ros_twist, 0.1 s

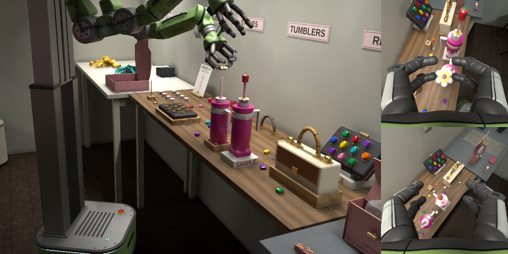R 716 -349 492, 66 -24 -71, -34 -94 0, 82, tips 19 -49 147, 18 49 147, -18 49 147, -18 -49 147. L 673 -182 338, 47 -52 -71, -74 -67 0, 23, tips 18 20 131, 18 -19 131, -18 -23 132, -18 23 132. Base. Camera 680 -1713 593, -9 94 -32, 99 10 3

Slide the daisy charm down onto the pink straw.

right_twist: {linear: {x: 0.001, y: -0.005, z: -0.001}, angular: {x: 0.00, y: 0.00, z: 0.00}}
right_gripper: {position: 0.082}
right_thumb: {thumb_x: 0.000, thumb_y: 0.000, thumb_z: 0.000}
right_index: {index_x: 0.000, index_y: 0.000, index_z: 0.000}
right_middle: {middle_x: 0.000, middle_y: 0.000, middle_z: 0.000}
right_ring: {ring_x: 0.000, ring_y: 0.000, ring_z: 0.000}
left_twist: {linear: {x: 0.059, y: -0.134, z: -0.032}, angular: {x: 0.01, y: -0.03, z: -0.11}}
left_gripper: {position: 0.023}
left_thumb: {thumb_x: 0.000, thumb_y: 0.000, thumb_z: 0.000}
left_index: {index_x: 0.000, index_y: 0.000, index_z: 0.000}
left_middle: {middle_x: 0.000, middle_y: 0.016, middle_z: -0.012}
left_ring: {ring_x: 0.000, ring_y: -0.012, ring_z: -0.008}
cmd_vel: {linear: {x: 0.000, y: 0.000}, angular: {z: 0.00}}
